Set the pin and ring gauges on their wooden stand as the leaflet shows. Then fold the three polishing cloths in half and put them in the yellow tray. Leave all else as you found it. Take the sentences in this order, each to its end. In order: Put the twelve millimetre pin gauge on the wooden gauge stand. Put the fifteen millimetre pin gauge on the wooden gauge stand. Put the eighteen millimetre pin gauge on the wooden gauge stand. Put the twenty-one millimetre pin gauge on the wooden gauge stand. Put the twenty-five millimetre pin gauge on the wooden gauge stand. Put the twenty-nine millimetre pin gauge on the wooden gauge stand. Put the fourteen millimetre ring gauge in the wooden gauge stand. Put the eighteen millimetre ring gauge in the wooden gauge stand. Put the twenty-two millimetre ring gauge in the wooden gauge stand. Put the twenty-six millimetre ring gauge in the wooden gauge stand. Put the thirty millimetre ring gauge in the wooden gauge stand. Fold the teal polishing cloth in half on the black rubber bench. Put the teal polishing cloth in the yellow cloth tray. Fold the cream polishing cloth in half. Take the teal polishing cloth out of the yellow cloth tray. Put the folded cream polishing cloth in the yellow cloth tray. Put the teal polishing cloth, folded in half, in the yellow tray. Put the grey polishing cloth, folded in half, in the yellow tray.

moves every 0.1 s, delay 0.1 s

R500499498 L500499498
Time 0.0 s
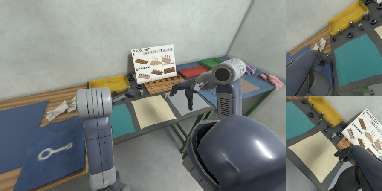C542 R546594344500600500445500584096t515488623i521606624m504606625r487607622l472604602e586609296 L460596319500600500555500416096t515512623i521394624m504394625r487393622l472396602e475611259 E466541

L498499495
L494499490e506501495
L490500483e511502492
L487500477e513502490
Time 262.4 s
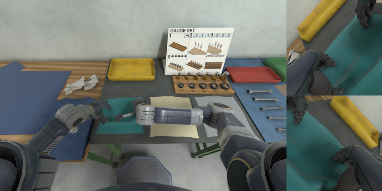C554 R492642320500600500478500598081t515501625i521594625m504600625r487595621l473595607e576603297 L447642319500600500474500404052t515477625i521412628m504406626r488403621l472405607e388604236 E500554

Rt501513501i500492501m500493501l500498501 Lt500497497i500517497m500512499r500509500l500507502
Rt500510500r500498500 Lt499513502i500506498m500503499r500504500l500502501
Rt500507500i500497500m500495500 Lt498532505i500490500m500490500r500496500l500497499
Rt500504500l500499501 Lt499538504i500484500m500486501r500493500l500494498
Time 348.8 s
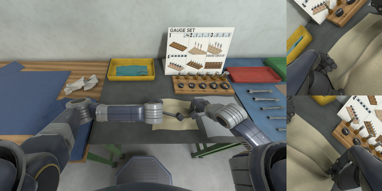C554 R567637317500600501493499600000t511547620i522548625m504559625r487547622l472568609e613597225 L519640319500600499474499403051t515486624i521421625m504420625r487420622l472418609e435602303 E500554

L499504499t500499500
L499502499t500499500
Rl500499500 Lm500500501
L499502499i500499501
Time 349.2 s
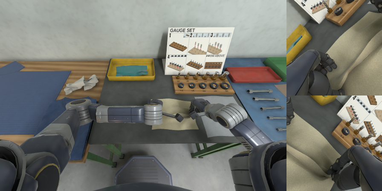C554 R567637317500600501493499600000t511547620i522548625m504559625r487547622l472566609e613597225 L519642319500600500474500403050t515486624i521422625m504421625r487420622l472418609e435603303 E500554

Rl500498500
Lt500494500i500504501m500504501r500505500l500506500
Lt500488500i500512500m500512500r500512500l500513500
Rl500498500 Lt500488500m500512500r500512500
Lt500495499i500505499m500503499r500506500l500505500
Lt501486497i500512498m500503499r500505500l500504500
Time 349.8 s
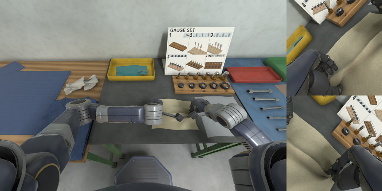C555 R567638317500600501493499600000t511547620i522548625m504559625r487547622l472564609e613597225 L519642319500600500474500403032t515475625i521426626m504431625r487432622l472430609e435603303 E500554

Rl501498500 Lt502479494i499517496m500505498r500504500l500504500
Lt502480494
Lt501487496i499512497m500506499r500503500l500503500e499497502
Rl500498499 L499499498i500507498m500504499r500504500l500503500
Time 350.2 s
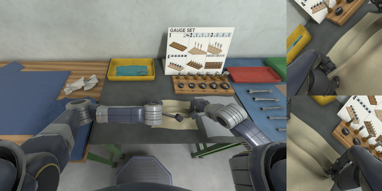C554 R567637317500600501493499600000t511547620i522548625m504559625r487547622l472563609e613597225 L519642319500600499474499403003t517456619i520441623m504435623r487436622l472434609e435603303 E500554

Lm500505500l500503500
L499499499t500495498i500507499m500504500r500503500l500503500
Lt500494498m500503500r500503500l500503500
Lt500493498i500508498m500503500r500503500l500503500
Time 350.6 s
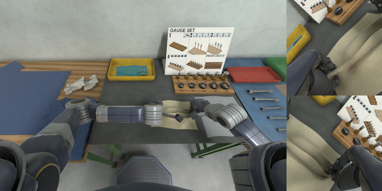C554 R567638317500600501493499600000t511547620i522548625m504559625r487547622l472561609e613597225 L519642319500600499474499403000t517456620i521442624m504440623r487440622l472438609e435602303 E500554

Lt500491497i500509497m500503499r500503500l500503500
Lm500503499r500503500l500503500
Lt500490496i499510497m500503499
hold
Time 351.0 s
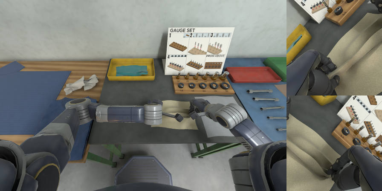C554 R567638317500600501493499600000t511547620i522548625m504559625r487547622l472561609e613597225 L519642319500600499474499403000t517455620i521442624m504442623r487444622l472441609e435602303 E500554

Ll501501500
R499498499 L499497499i500511497m500503500r500501500l501501500
R499497499 L499494499t501489496
R499496499 L499490499m500503499r500502500l500502500
R499496499 L499488499t501487495i499512496m500504499l500502500
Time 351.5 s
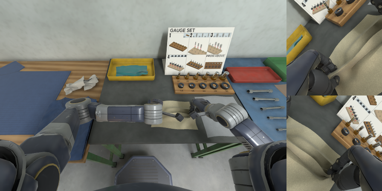C554 R567637317500600501493499600000t511547620i522548625m504559625r487547622l472561609e613597225 L519640319500600499474499403000t517456621i521442625m504444624r487445622l473443609e435602303 E500554

R499496499 L499489499r500502500l500502500
R499496499 L499491499i499513495
R498493500 L499491500t501486494r500502500l500501500
R498489500500499500500 L498489501i499514495m501504498l500501500
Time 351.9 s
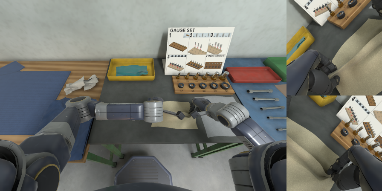C554 R567635317500600501493499600000t511547620i522548625m504559625r487547622l472561609e613597225 L519636319500600499474499403000t517456621i521442626m504444624r487447622l473445609e436601305 E500554

R498485501 L497485501
R497481502500499500500 L497481502e501491507
R496479501500498500500 L497478502e502489508
R497478501 L497477502e502489507
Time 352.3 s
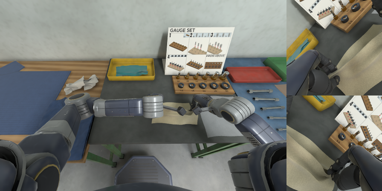C554 R566628318499600501492499600000t511547620i522548625m504559625r487547622l472561609e615594229 L518629320500600499474499403000t517456622i521442626m505445624r487448622l472446609e436598306 E500554

R497477502500499499500 L497476503500499500500e502489507
R496476502499498499500 L496476503
R496477502499498500500 L496477502
R497478502 L496477502501500500500
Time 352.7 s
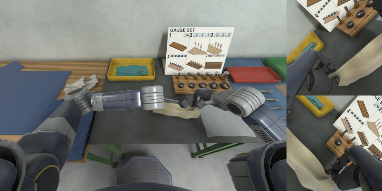C554 R565618319500600500489500599000t511547620i522548625m504559625r487547622l472561609e619590236 L517618321500600499475499403000t517456622i521442626m505445624r487448622l473446609e437593309 E500554

R497479502500499500500 L497478502
R497480501500498500500 L497480502
R498484501e505488509 L497484502
R498489500 L497489501
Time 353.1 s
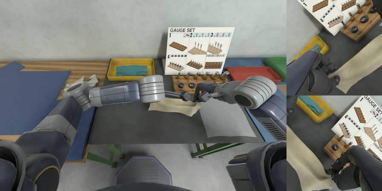C555 R564609320500600500487500599000t511547620i522548625m504559625r487547622l472561609e621585241 L516609323500600500475500403000t517456621i521442626m505445624r487448622l473446609e439589312 E500554

R498494499 L498495500500499500500
L499498499
hold
hold
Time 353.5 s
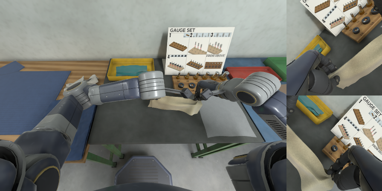C555 R564607320500600500487500599000t511547620i522548625m504559625r487547622l472561609e622582243 L516607323499600500476500403000t517456621i521442626m505445624r487448622l473446609e439588312 E500554

hold
hold
hold
hold
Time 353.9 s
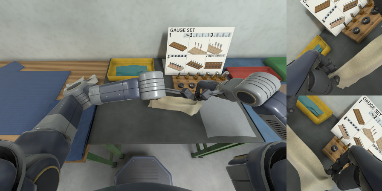C555 R564607320500600500487500599000t511547620i522548625m504559625r487547622l472561609e622582243 L516607323499600500476500403000t517456621i521442626m505445624r487448622l473446609e439588312 E500554

hold
hold
hold
hold
